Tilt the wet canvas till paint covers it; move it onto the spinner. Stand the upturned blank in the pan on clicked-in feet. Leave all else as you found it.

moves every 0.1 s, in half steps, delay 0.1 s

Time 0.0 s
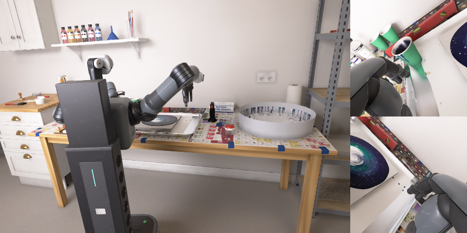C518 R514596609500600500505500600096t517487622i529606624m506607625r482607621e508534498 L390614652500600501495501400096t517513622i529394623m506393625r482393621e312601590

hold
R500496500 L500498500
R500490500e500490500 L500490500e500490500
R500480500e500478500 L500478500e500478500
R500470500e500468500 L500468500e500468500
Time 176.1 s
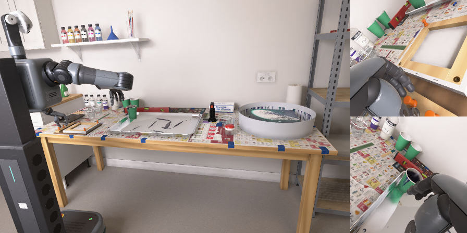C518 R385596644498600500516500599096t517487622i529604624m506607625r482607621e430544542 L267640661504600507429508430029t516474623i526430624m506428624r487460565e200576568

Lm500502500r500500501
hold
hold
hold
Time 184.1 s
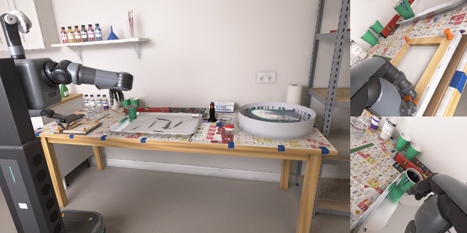C518 R385596643498600500516500599096t517487622i529604624m506607625r482607621e430544542 L280640644504600509429509430003t515462622i524444624m506441624r486457556e203581557

L497494500
hold
Lt510457472i498524487m500525485
Lt508462479i498521490m500522488
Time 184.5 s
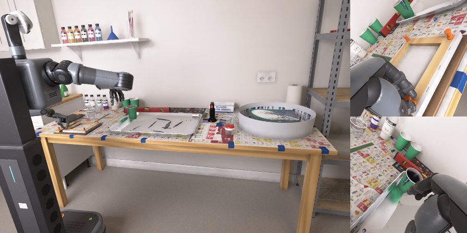C518 R385596644498600500516501599096t517487622i529604624m506607625r482607621e430544542 L280639644504600507429508430003t514462622i524444624m506441625r486457556e203581558

L500500500498500499500t507468484i499517492m500519490
Lt503484494i499509497m500509496
L500500500500500500500t500499500i500501500m500501500
Lt500500499i500499500m500499500
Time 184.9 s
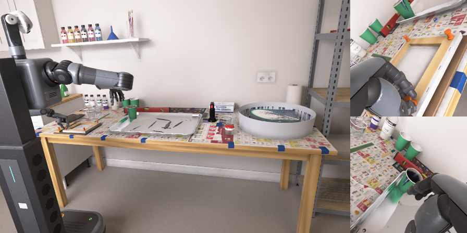C518 R385596644498600500516501599096t517487622i529604624m506607625r482607621e430544542 L280639644504600507429508430004t515463622i524444624m506441625r486457556e202581558

Lt500501499i500499499m500499499
Lt500501499i500498499m500498499
Lt500502500i500497500m500497500
Lt501509501i501490500m500491500r500502504
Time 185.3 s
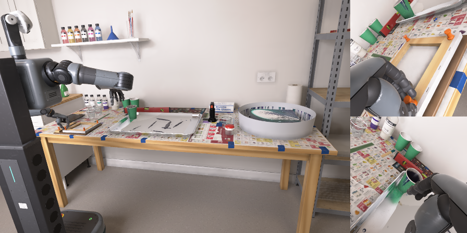C518 R385596644498600500516500599096t517487622i529604624m506607625r482607621e430544542 L280639644504600507429508430009t514465622i525442624m506439625r486457556e203581558

Lt502510501r500501505
Lt502507501m500496500r500501505
Lr500501506
L500500500
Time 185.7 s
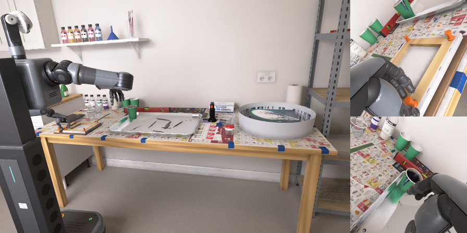C518 R385596644498600500516500599096t517487622i529604624m506607625r482607621e430544542 L280639644504600507429508430027t516474623i525432624m506431625r487458561e203581558

Lr500501504
hold
hold
L500498500
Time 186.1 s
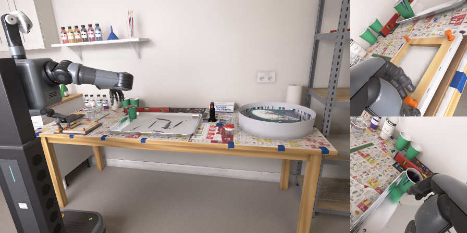C518 R385596644498600500516500599096t517487622i529604624m506607625r482607621e430544542 L280639644504600507429508430027t516475623i526431624m506431625r487460566e203581558

hold
L500488500
L497474500
L485466506
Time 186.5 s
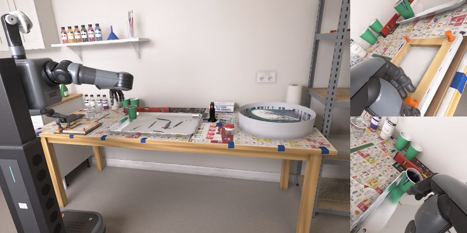C518 R385596644498600500516500599096t517487622i529604624m506607625r482607621e430544542 L280638644504600507429508430027t516475623i526431624m506431625r487460566e202581558

L467466512
L449476518
L430490525
L434500523
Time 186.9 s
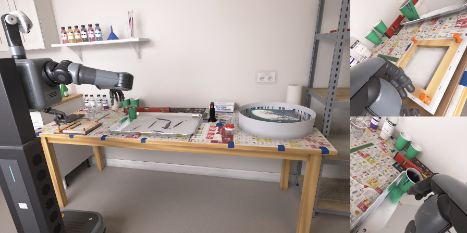C518 R385596644498600500516500599096t517487622i529604624m506607625r482607621e430544542 L273631646504600507429508430027t516475623i526431624m506431625r487460566e197575559

L452502517
L473502511
L489500504
hold
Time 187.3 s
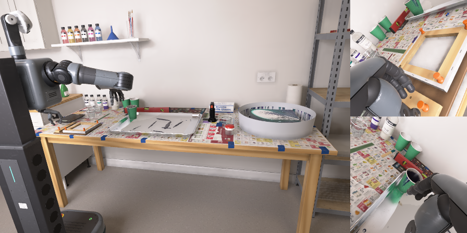C518 R385596644498600500516500599096t517487622i529604624m506607625r482607621e430544542 L263631650504600507429508430027t516475623i526431624m506431625r487460566e192568560

L500500500
hold
L501506498
L504512495
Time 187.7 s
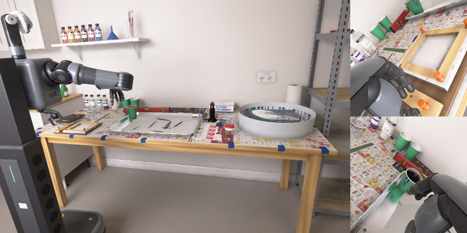C518 R385596644498600500516500599096t517487622i529604624m506607625r482607621e430544542 L262631650504600507429508430027t516475623i526431624m506431625r487460566e192568560

L505518494
L505524497
L504526498
L501524498
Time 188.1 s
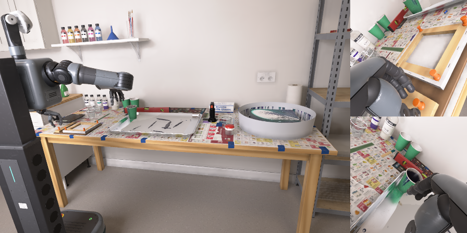C518 R385596644498600500516500599096t517487622i529604624m506607625r482607621e430544542 L263635650504600507429508430027t516475623i526431624m506431625r487460566e193570559

L500520500
L500514500
L500508500
hold
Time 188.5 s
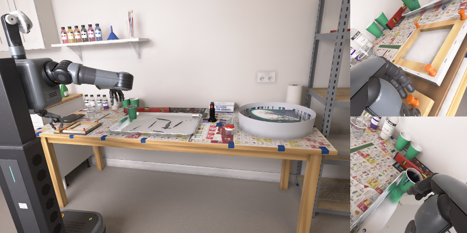C518 R385596644498600500516500599096t517487622i529604624m506607625r482607621e430544542 L263640650504600507429508430027t516475623i526431624m506431625r487460566e194572559

hold
Li500499501m500501500
Lt500496501i500503501m500505500
Lt500496500i500504500m500505500
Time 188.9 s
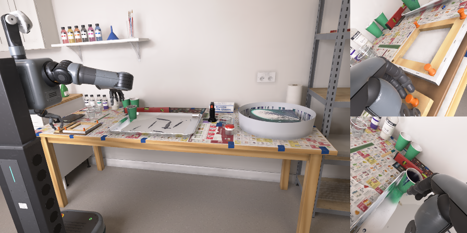C518 R385596644498600500516500599096t517487622i529604624m506607625r482607621e430544542 L263640650504600507429508430027t516475623i526431624m506432625r487460566e195572559

Lt500496500i499506500m500505500
Lt500495500i499506500m500505500
Li499505500m500505500
Lt500496500i499506500m500505500
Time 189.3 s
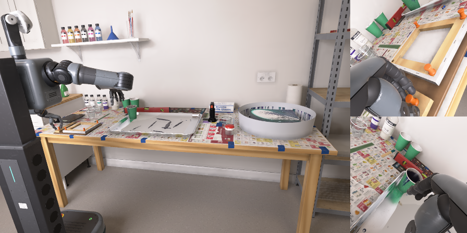C518 R385596644498600500516500599096t517487622i529604624m506607625r482607621e430544542 L263640650504600507429508430017t517470624i525437625m506438625r487460566e195572559

Lt500495500i499506500m500506500
Lt500495500i499506500m500506500
Lt501489496i499507497m500505497
Lt504469485i499516492m500514491r500500498
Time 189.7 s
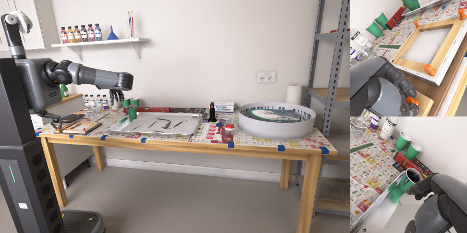C518 R385596644498600500516500599096t517487622i529604624m506607625r482607621e430544542 L263640650504600507429508430008t516467624i524442626m506443626r487460566e195572559

Lt508454471i498524487m500522485r500500497
Lt509453469i498527486m500524485
Li498528485m500526483r500500497
Lr500500497
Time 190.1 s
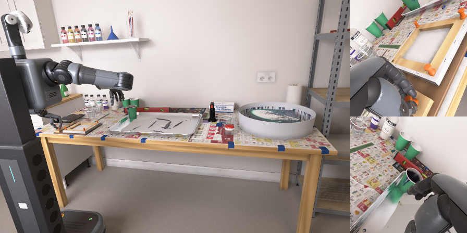C518 R385596644498600500516501599096t517487622i529604624m506607625r482607621e430544542 L263640650504600507429508430004t516462622i524442625m506443625r487460564e195572559

Lt508456471
Lr500500497
hold
L498496499
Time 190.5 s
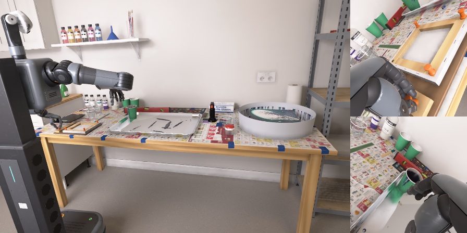C518 R385596644498600500516501599096t517487622i529604624m506607625r482607621e430544542 L263640650504600507429508430003t516462622i524442625m506442625r487460560e195572559

L500488500t509456471r500499498
L502474504
L510460510
L521458528m500527482r500499499
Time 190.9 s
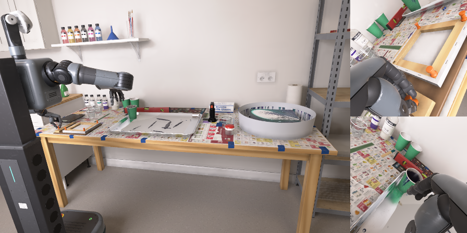C518 R385596644498600500516500599096t517487622i529604624m506607625r482607621e430544542 L263637650504600507429508430003t516462622i524442625m506442625r487459558e194571559

L537464549
L553478567
L565490582
L568498587
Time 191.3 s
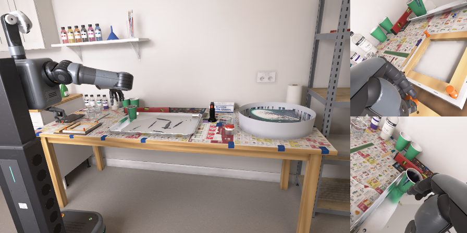C518 R385596644498600500516500599096t517487622i529604624m506607625r482607621e430544542 L271630660504600507429508430003t516462622i524443625m506442625r487458557e198573569

L568500587
L562504579
L552508566
L534514546
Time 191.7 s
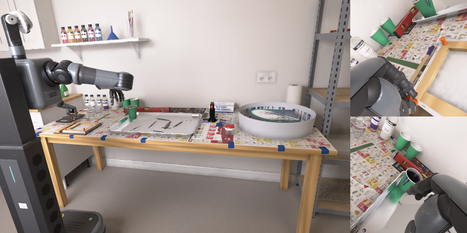C518 R385596644498600500516500599096t517487622i529604624m506607625r482607621e430544542 L285630679504600507429508430003t516462622i524443625m506442625r487458557e213577587

L515514526
L504512508
hold
hold
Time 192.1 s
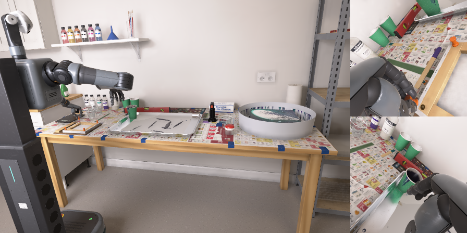C518 R385596644498600500516501599096t517487622i529604624m506607625r482607621e430544542 L290633686504600507429508430003t516462622i524443625m506443625r487458557e220578593

hold
hold
L500506500
L501514498t510457472m500528481r500499499
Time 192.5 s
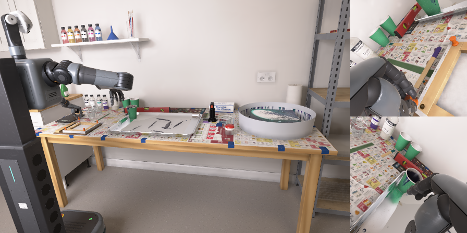C518 R385596644498600500516501599096t517487622i529604624m506607625r482607621e430544542 L290633686504600507429508430003t516462622i524443625m506443625r487458557e220578593

L501516498
L500514500
L500510503
L500508503
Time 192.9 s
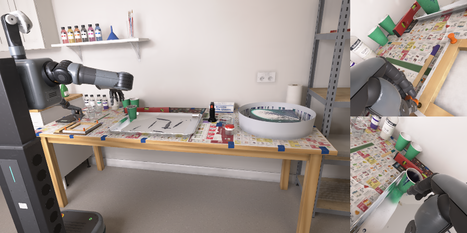C518 R385596644498600500516500599096t517487622i529604624m506607625r482607621e430544542 L290636685504600507429508430003t516462622i524442625m506443625r486457556e221579593

L502504504
L500504503
L500506500
L501510498
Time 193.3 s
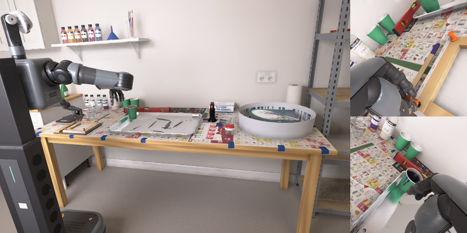C518 R385596644498600500516500599096t517487622i529604624m506607625r482607621e430544542 L290637686504600507429508430003t516462622i524442625m506443625r486457556e222579593

hold
hold
hold
hold
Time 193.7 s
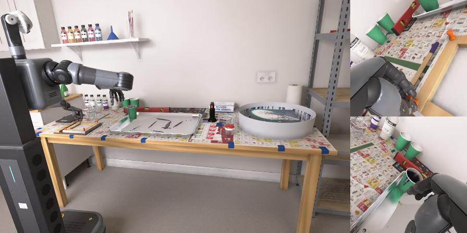C518 R385596644498600500516501599096t517487622i529604624m506607625r482607621e430544542 L290639686504600507429508430003t517462622i524442625m506443625r486457556e222579593

L498510499
L498522499
L498528499
L498536499
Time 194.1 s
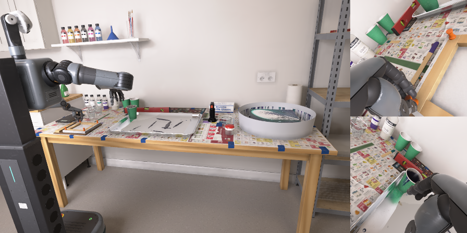C518 R385596644498600500516500599096t517487622i529604624m506607625r482607621e430544542 L290639686505600508429509430003t517462622i524443625m506443624r486457556e223579593

L497536500t508455470i498527486m500525485
L496534499
L496518499
L496502499
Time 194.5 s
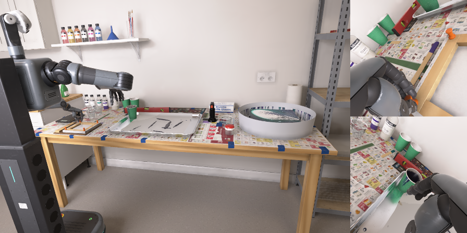C518 R385596643498600500516500599096t517487622i529604624m506607625r482607621e430544542 L290640686505599509429510430003t516462622i524443625m506443624r486457556e223579593

L497500500
L497500500
hold
L498500499
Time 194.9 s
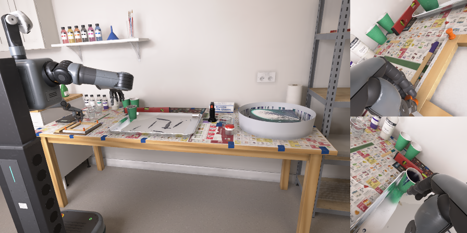C518 R385596644498600500516501599096t517487622i529604624m506607625r482607621e430544542 L290639686504600508429508430003t516462622i524442625m506443625r486457556e222579593

hold
Lt506468484i498519492m500518490
Lt501492497i500505498m500505498
Lt500501500i500499500m500499500
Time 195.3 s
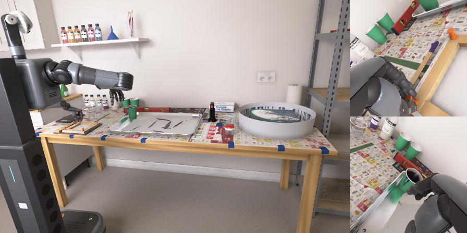C518 R385596644498600500516500599096t517487622i529604624m506607625r482607621e430544542 L290639686504600508429508430004t516462622i524442625m506442625r486457556e222579593

Lt500501500i500499500m500499500
Lt500501500i500498500m500498500
Lt500501500i500498500m500498500
Lt500506500i501494499m500493499r500501503
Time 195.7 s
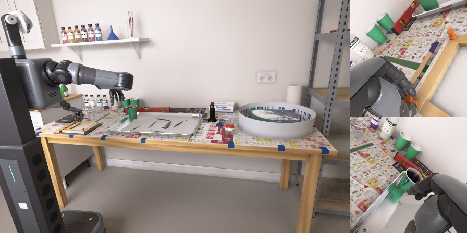C518 R385596644498600500516500599096t517487622i529604624m506607625r482607621e430544542 L290639686504600507429508430009t516465622i525440625m506440625r486457556e222579593

Lt501514500i501487499m500487499r500502506
Lt501517501i502483499m500484499r500503506
Lt501515501i501486500m500487500r500502506
Lr500501505
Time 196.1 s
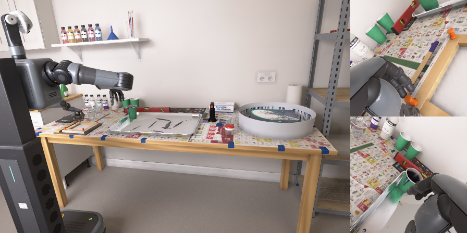C518 R385596644498600500516501599096t517487622i529604624m506607625r482607621e430544542 L290639686504600507429508430033t517477623i526428624m506428624r487459561e222579593

hold
Lt500502500
Lr500500501
Li500501500
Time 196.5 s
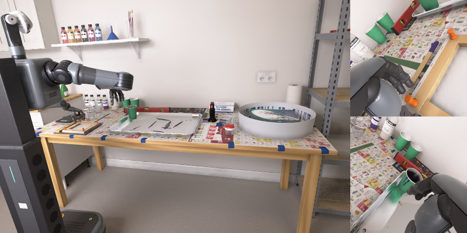C518 R385596644498600500516500599096t517487622i529604624m506607625r482607621e430544542 L290639686504600507429508430049t517485624i527420624m506421624r487460566e222579593

hold
hold
hold
L500498500
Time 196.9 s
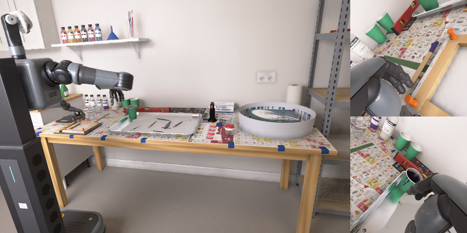C518 R385596644498600500516500599096t517487622i529604624m506607625r482607621e430544542 L290639686504600507429508430049t517486624i527421624m506421624r487460566e222579593

L500494500
L500486500
L503472500500498500500
L510462498499494502500
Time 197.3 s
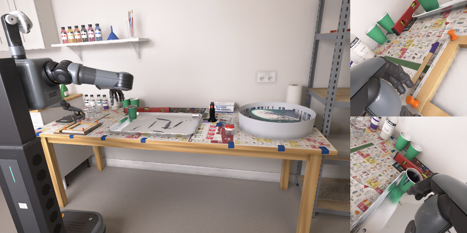C518 R385596644498600500516501599096t517487622i529604624m506607625r482607621e430544542 L290638686504600507429508430049t517486624i526421624m506421624r487460566e222579593

L519468495497486500500
L530478491497476500500
L539492488496470502500
L544498487495466503500
